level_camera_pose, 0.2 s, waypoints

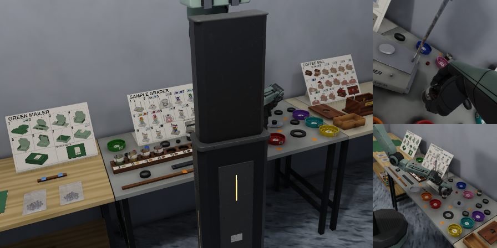R 387 883 1843, 0 100 0, -9 0 100, 40, tips 20 24 149, 31 82 150, 8 85 150, -13 48 76. Base. Camera 957, -3 42 91, 100 6 0
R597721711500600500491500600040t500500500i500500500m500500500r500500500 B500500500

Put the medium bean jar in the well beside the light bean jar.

R591714708500600500491500600025t501516497i499493498m500491497r500500498
